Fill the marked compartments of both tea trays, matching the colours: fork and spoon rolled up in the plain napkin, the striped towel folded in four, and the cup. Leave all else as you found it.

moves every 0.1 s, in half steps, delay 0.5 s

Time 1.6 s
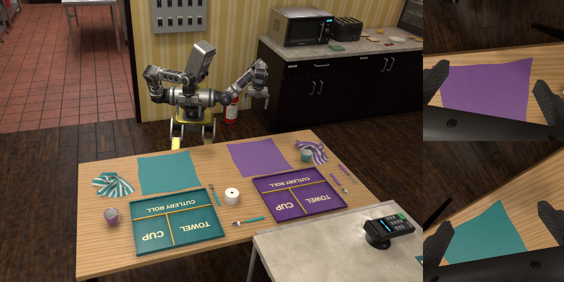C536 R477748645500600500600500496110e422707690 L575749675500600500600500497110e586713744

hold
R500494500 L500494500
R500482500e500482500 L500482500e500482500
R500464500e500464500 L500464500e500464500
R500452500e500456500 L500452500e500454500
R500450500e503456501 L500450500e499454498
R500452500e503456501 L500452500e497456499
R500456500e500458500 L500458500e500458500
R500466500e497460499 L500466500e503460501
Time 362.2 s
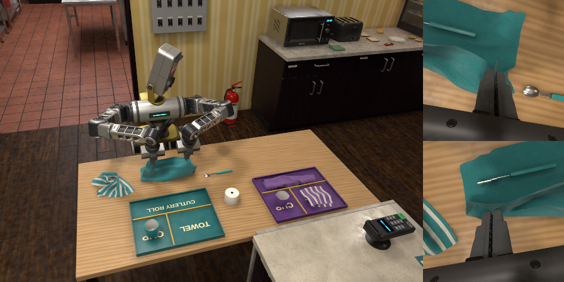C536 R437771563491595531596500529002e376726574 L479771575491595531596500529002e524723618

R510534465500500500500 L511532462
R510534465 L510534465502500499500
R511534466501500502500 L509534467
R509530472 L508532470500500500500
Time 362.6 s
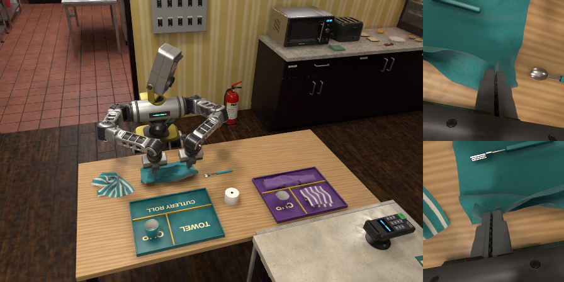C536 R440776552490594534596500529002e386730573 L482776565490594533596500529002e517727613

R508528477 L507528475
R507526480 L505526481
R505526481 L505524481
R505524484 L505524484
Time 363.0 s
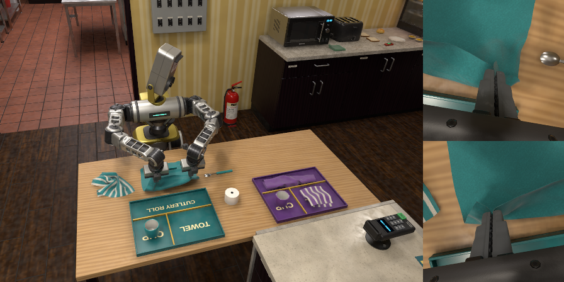C536 R443784544489593535596500528002e394735573 L485784556490593534596499529002e509733608

R504522486 L503522485
R503516489 L503516489
R502510492 L501510493
L501504497
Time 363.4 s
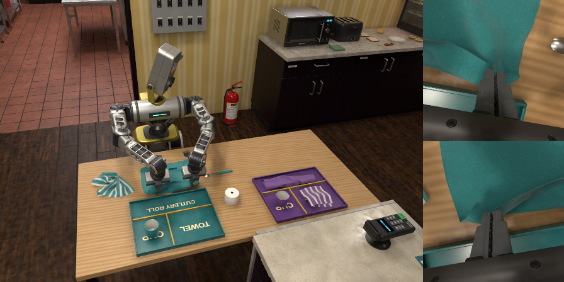C536 R444789540489593535596500528002e402740575 L486789552490593534596500529002e502739605

hold
hold
hold
hold
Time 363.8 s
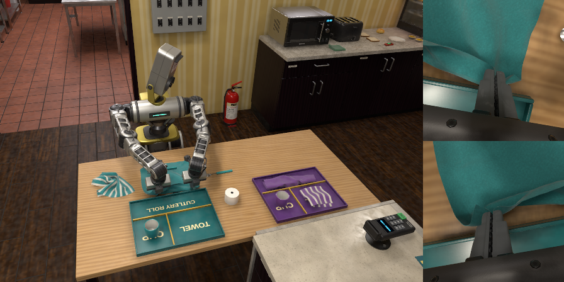C536 R445793537489593534596500528002e408743576 L486793550490593534596500529002e496742603

hold
R500500500500500500519 L500500500500500500518
hold
hold
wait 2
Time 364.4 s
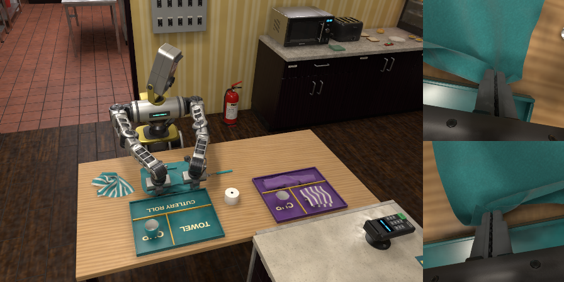C536 R445793537489593534596501528002e408743577 L486793550490593534596500529002e496742603

hold
hold
hold
hold
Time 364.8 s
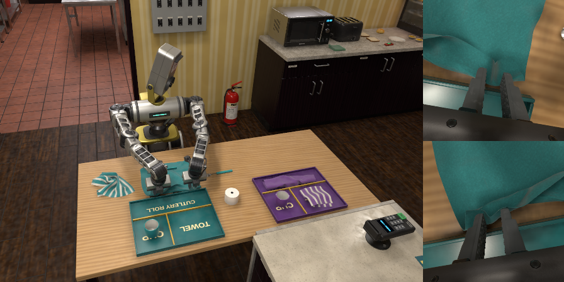C536 R445793537489593534596501528021e408743577 L486793550490593534596500529020e496742603

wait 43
R500494500499500498500 L502496499498500501500
R500488500497500499500 L501488497497500499500
R500480500495500498500 L501478497495500498500
R502474499492500498500 L502474499493502499500
R501472502492506498500 L508472502491506500500
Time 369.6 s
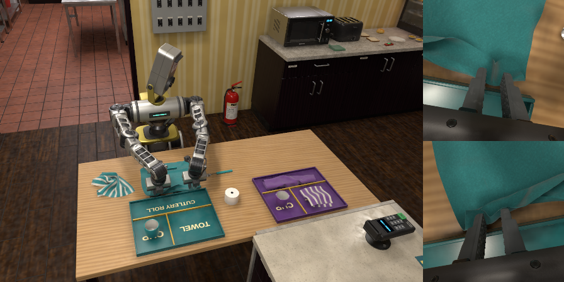C536 R445793537489593534596501528021e408743577 L486793550490593534596500529020e496742603

R501478511493512499500 L512476509491510500500
R502484520491520500500 L520482516490518503500e558468522
R504488528490526503500e449472494 L529488523490526503500e561470528
R504490532490530503500 L534492527491530505500e562478529
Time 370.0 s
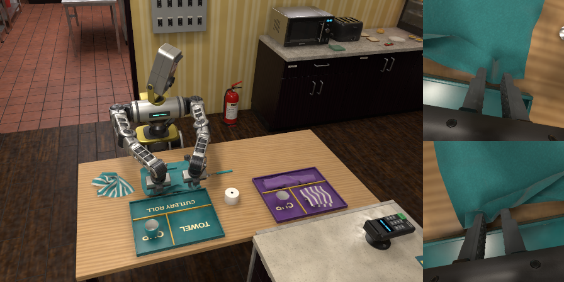C536 R445789537491595531596500528021e403739575 L487789550491595531596500528020e500739604

R502494533491532505500 L534494527491532505500
R501494534493532504500 L534494527491532505500
R502494533492532502500 L532494528493532504500
R502494533490532503500 L534492527493532504500
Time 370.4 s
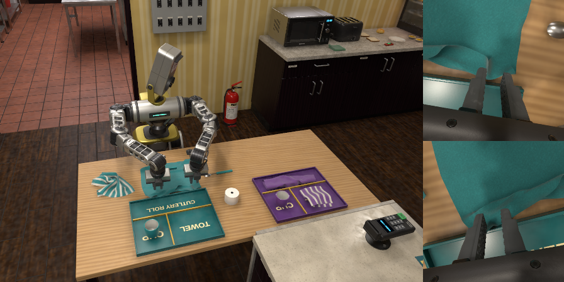C536 R445785540493596526598502518021e393734573 L490785552493596526598503518020e512732609

R502494533491532505500 L534492527491532505500
R502492533493532504500 L534494527490532503500
R502492533493532504505 L533494525490532503506e539492538
R501494531492532502500 L533494525493532504500e537494537
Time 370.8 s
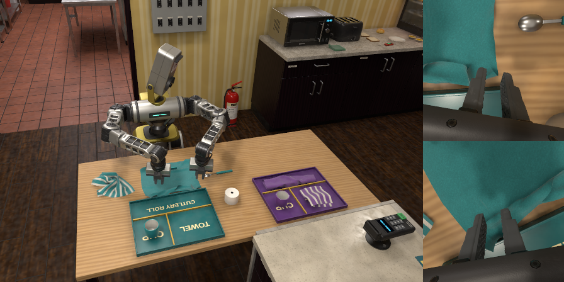C536 R446784548496598520600505494021e385730573 L497784558495598520600506494020e524730616

R502496533492532502500 L534496527493532504500e537498537
R504498532493534504500 L534502527493532504500
R503502530495534503500 L535506526494532501500
R505504529496532500500 L537508525496532500500
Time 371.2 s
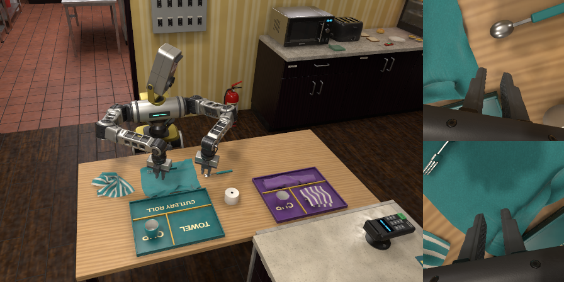C536 R446782555497599514595507470021e381726574 L505783564497599514595507469020e534728624

R505506529496532500500 L537510525496532500500
R504506532496534500500e498482508 L537510525497532502500
R504506532496534500500e499478510 L537510525497534499500
R505504529496532500500 L535510526497534499500
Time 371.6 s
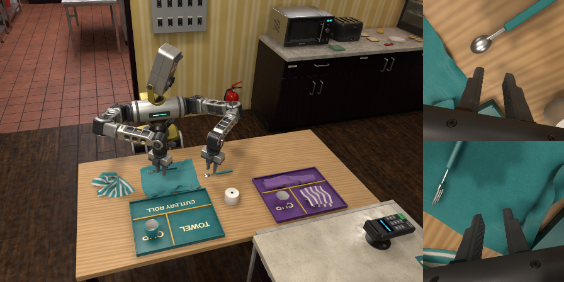C536 R447782562498600509584507447026e378722575 L512782570497600509584507446026e542729632

R506504531497532499500 L537510525496532500500
R504506532497534499500 L538512527496532500500
R503506530497534502500 L537510525496532500500
R504506528497532502500 L534510524496532500500e518504540
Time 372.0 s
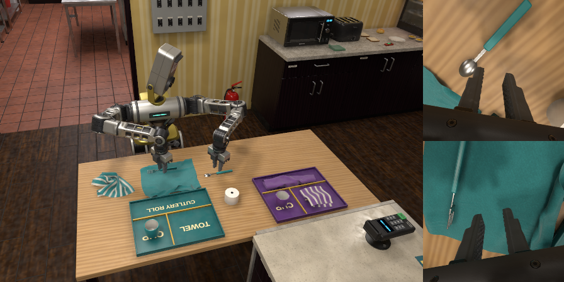C536 R448783569500600506568504427026e377719577 L520784575499600506568506427026e548731640

R504504528496528500500 L532510524496528500500
R503504521497520499500 L523506517498522501500
R502502512498514501500 L515504510500514500500
R500502504 L509502504500506500500
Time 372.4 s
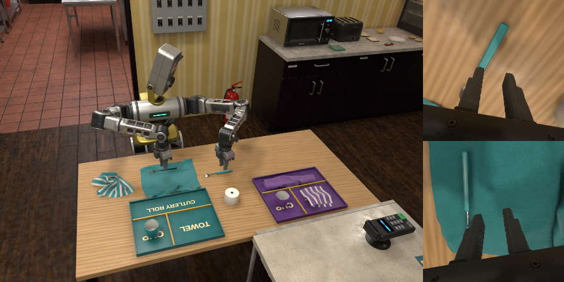C536 R449784575501600503548502412026e378715578 L528787581500600503548503412026e553734648

R499500503500502500500
L500500500
hold
hold
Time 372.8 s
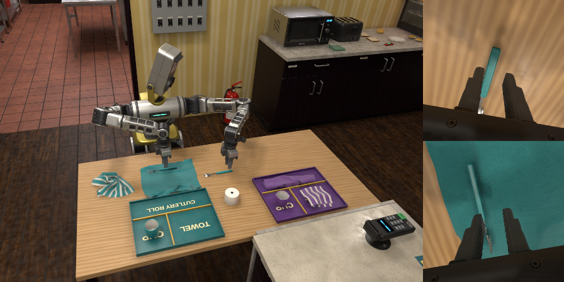C536 R450785580500600500530500405026e379713579 L534788586500600501529500404026e555735654

R499506503 L500504500
R497512506 L500508500
R493522513 L498516501
R494528517 L498522501
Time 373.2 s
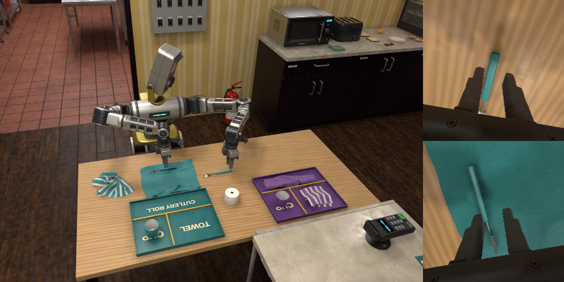C536 R449785581500600500529500404026e379713580 L535788586500600500529500404026e555735655

R495532516 L498526501
R497532511 L501526502
R497530506502500499500 L501524502
R498526501 L500522500
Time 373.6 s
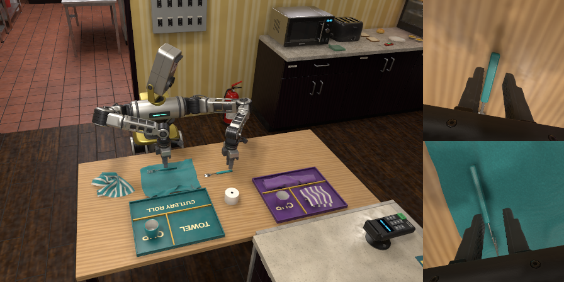C536 R448789583500600500529500404026e379714579 L534791586500600501529500404026e555736655

R500520500 L499516498499500498500
R500512500 L500510500
R500506500 L500506500
L500502500
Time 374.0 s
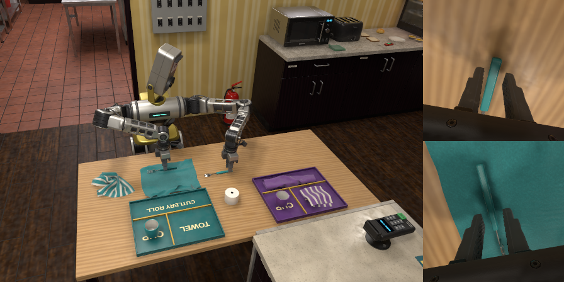C536 R448795585500600500529500404026e380716578 L534796586500600501529501404026e556738655

hold
hold
R500500500500500500495 L500500500500500500495
hold
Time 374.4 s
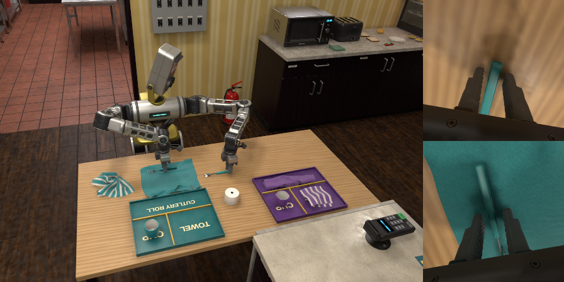C536 R448798585500600501529500404026e380718577 L534798586501600500529500404026e556739655

R500500500500500500495 L500500500500500500495
hold
R500500500500500500495 L500500500500500500495
hold
R500500500500500500497 L500500500500500500496
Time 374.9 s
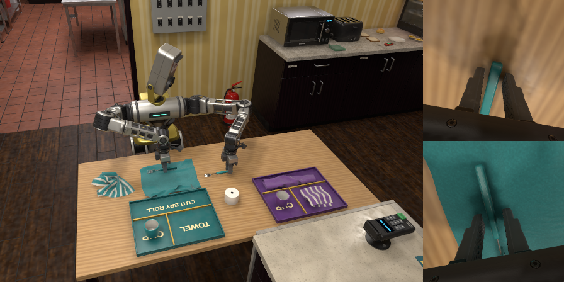C536 R448798585500600501529500404021e380718577 L534798586501600500529500404021e556739655

hold
R500500500500500500497 L500500500500500500496
L500500500500500500504
hold
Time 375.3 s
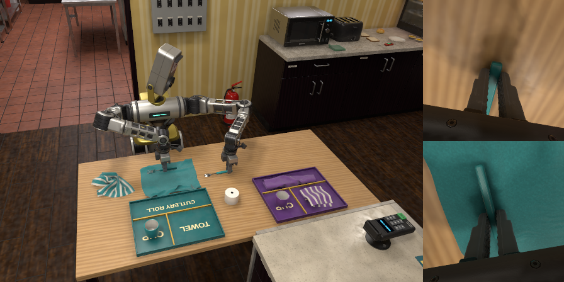C536 R448798585500600501529500404010e380718577 L534798586501600500529500404013e556739655

hold
R499494498 L500494500
R499488498 L500490500
R502480495 L500482500
R504474491504500503500 L500476500499500503500
R507474480512500505500e505498502 L497474499
R513478465517500506500 L496478497
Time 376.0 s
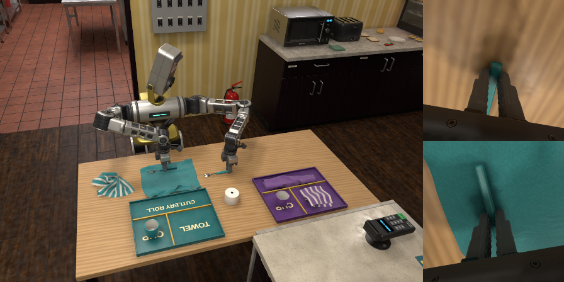C536 R448797585500600501529500404008e380717577 L534798586501600500529500404013e556739655

R516482454525500507500 L495482498
R520486450530500508500 L495484498
R520488450531500510500 L492486498
R519492453528500509500 L492488498
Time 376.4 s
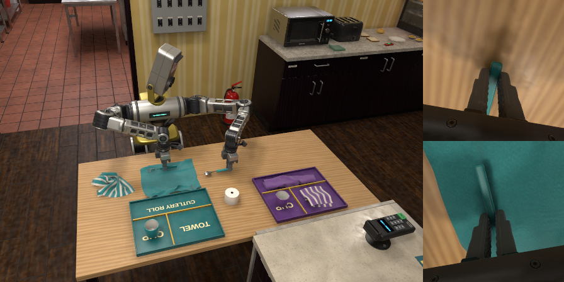C536 R449792582499600504529505404008e380717578 L534793586499600500529500404013e556738655

R517502456523500508500 L490490499
R515510462519500505500 L490492499e496490493
R512514468516500505500 L490496499e497492495
R509514472514500504500 L490496499e497494495
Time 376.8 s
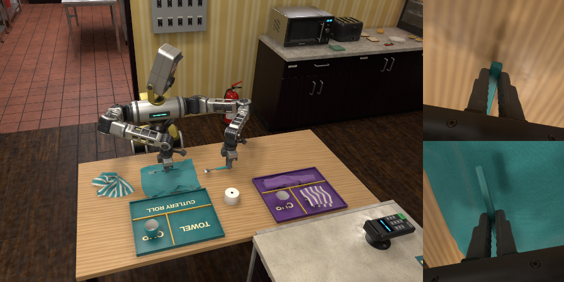C536 R453789572492597525528526408008e388724575 L533790586500600500529500404013e555737654

R507512480508500502500 L493498499
R505508488505502502500 L495498498
hold
R501502497
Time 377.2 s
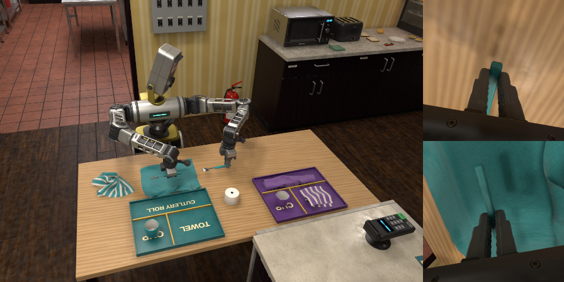C536 R456790564488591540526542413008e399732575 L531788585500600500529500404013e555735653

hold
hold
R500502500
R500506500
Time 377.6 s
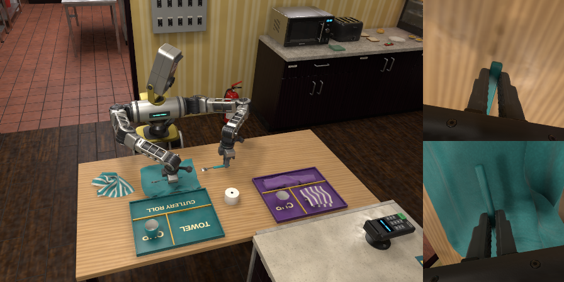C536 R457792561487588545525547415008e405737576 L529788585500600500529500404013e555735653

R501514497
R501518497500498500500
R502516499
R500510500
R500506500
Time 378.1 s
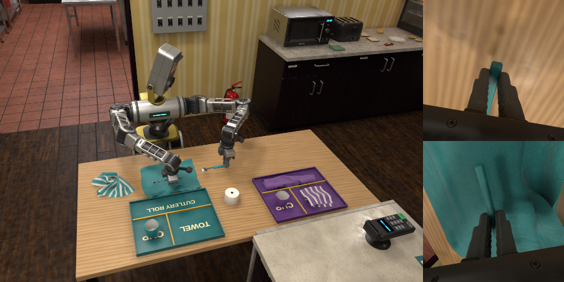C536 R457793560487588545525547415008e405737576 L529788585499600500529500404013e555735653

hold
hold
hold
R500498500500500500509
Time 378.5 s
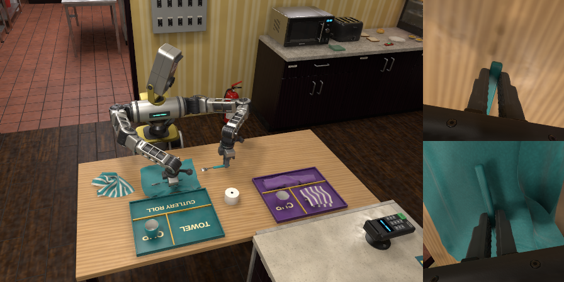C536 R457796560486588545526547416008e406739576 L529788585499600500529500404013e555735653

hold
hold
hold
hold
hold
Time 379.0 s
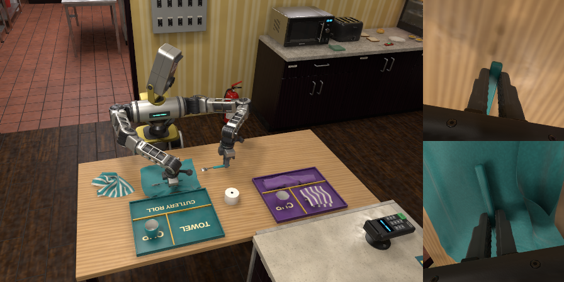C536 R457796560486588545526547416017e406739576 L529788585499600500529500404013e555735653

R501496497 L496498500
R502490495 L493498499
R502482492 L486496496
R505476488 L481496495
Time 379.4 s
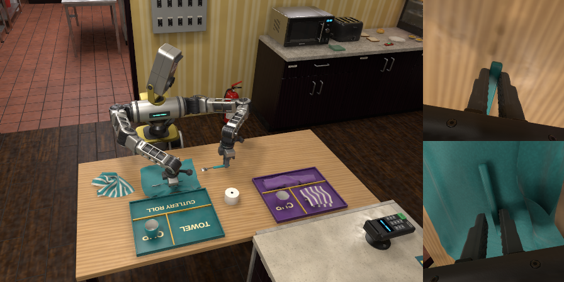C536 R457796560486588545526547416017e406739576 L529788585499600500529500404013e555735653

R503472485 L478496494
R500472484499498498500 L476496495
R496476484498490497500 L473496492
R488482484494484494500 L470498492
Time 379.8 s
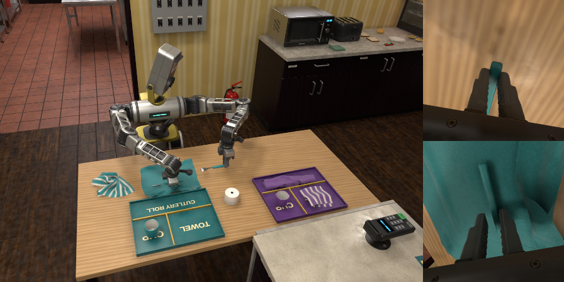C536 R458794559486588545526547415017e407738577 L528787585499600500529500404013e554734652

R483488482492478491500 L467498491
R476492481491472489500 L465498490
R474494482492470486500 L462500489
R476494481492470486504 L462500489
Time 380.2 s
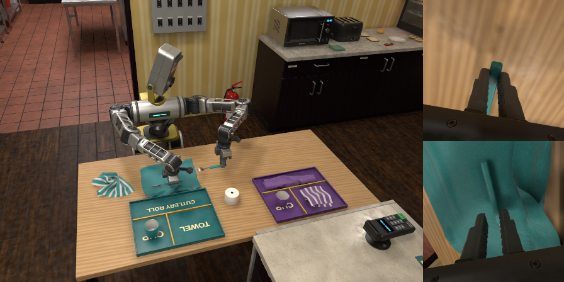C536 R458788556486589544529546416017e410737578 L523786583500600500529500404013e553734649

R477494483492470486500 L463500491e485488477
R477492483490472487500 L465500490500502500500
R474492482490472487500 L465498490
R476494481493470488500 L465498490500500500500
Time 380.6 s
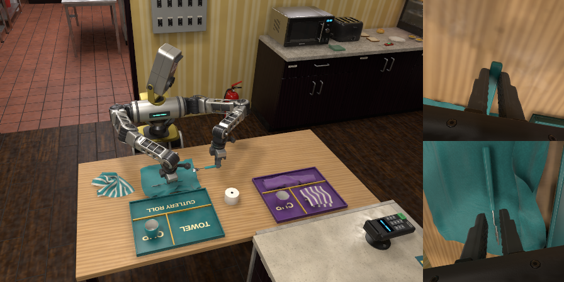C536 R454786552486592537546539420017e404733576 L516786581500600500529500404013e550733644

R477494483493470488500 L462500489
R477494483490470487500 L462500489
R477494483491470489500 L465500490
R481496486494470490504e469490501 L465500490
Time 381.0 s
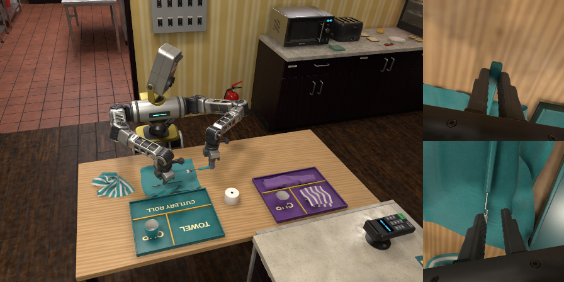C536 R449784548488595528566528430021e395730574 L508786579500600500528500404013e547731639

R482498489493470492500 L467504491
R485500490493470492500 L467504491
R488502491494468494500 L469506490
R489504492494468494500 L469506490e479494479
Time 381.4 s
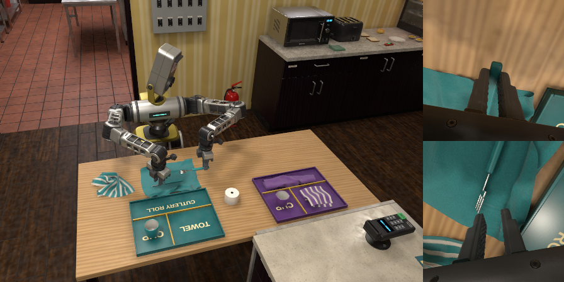C536 R443783544493598519584516448021e387728574 L499786576500600500528500404013e543730634

R487506493495468496500 L470508492
R487504493494468497500 L468506493
R489504492494468497500 L467508491
R489504492494468494500 L469506490
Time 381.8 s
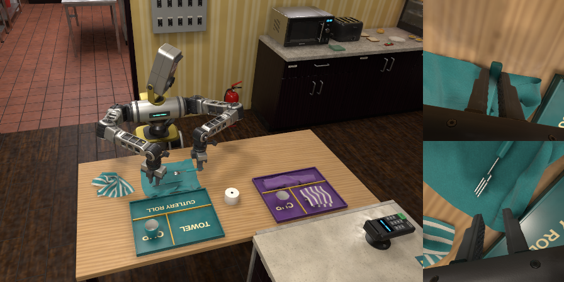C536 R440783542495599512595509469025e381727574 L492787574500600500528500404013e539730629

R489504492494468494500 L469508490
R490504494494468497500 L468508493
R490504494495468496500 L470506492
R492504493495472496503 L473506492
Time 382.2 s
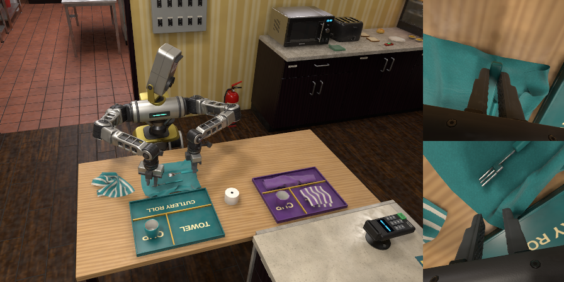C536 R437784541496600507599505490025e377728573 L486788573500600500528500404013e535730624

R493502495496480497500 L480504493
R496500497497486499500 L488502495
hold
hold
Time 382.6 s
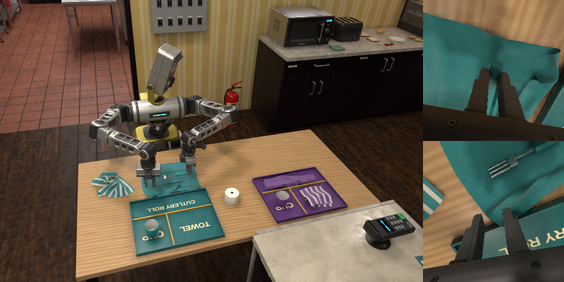C536 R435785539499600502598501517025e373729573 L478790570500600500528500404013e530731620

L500500500
hold
hold
hold
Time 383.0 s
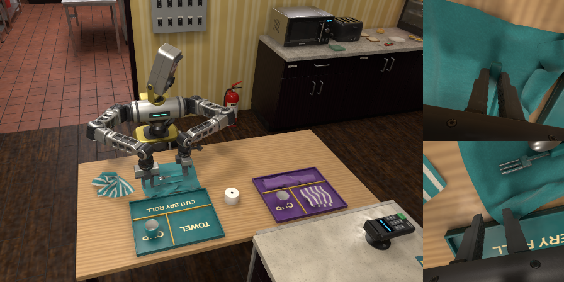C536 R434785538500600500596500529028e371729573 L475791569500600500528500404013e528731618

L500504500
L498508501
L498516501e496500497
L498520501
L501522502
L501522502
L500518500500498500500
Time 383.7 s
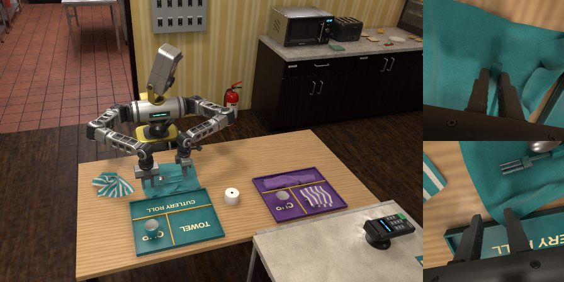C536 R434785538500600500596500528028e371729573 L475791569500600500528500404013e528732618

L500510500
L500504500
hold
hold
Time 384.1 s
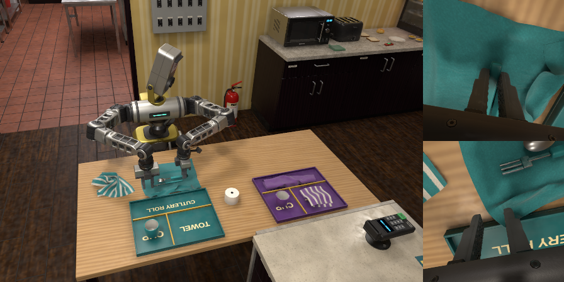C536 R434785538500600500596500528028e371729573 L475796570500600500528500404013e528733618

L500500500500500500510
L500500500500500500508
hold
hold
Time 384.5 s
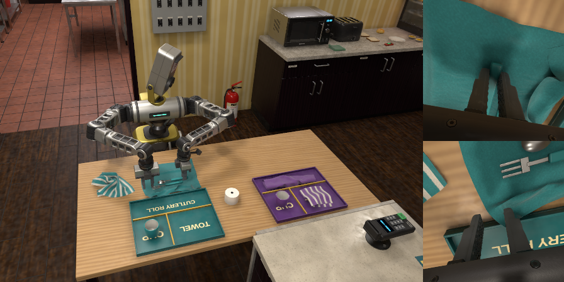C536 R434785538500600500596500528028e371729573 L475798570500600500529500404013e528734618

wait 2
L500494500
R503500501 L500488500
R505500502 L500478500
R506502503499498498500 L502470499
R506502503 L503470496500494500500
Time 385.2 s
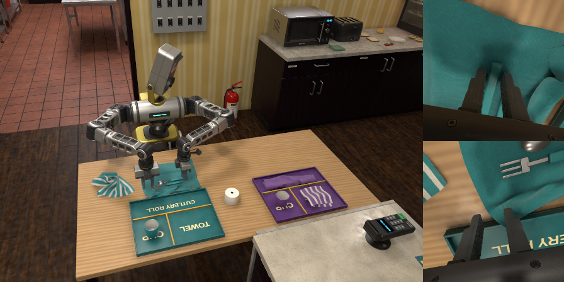C536 R434785538500600500596500528028e371729573 L475798570500600500529500404021e528734618

R506500503 L503474494502486499500
R506500503 L504482491502478499500
R505500504 L506488490500472500500
R504500503 L508492489500470500500e497488502
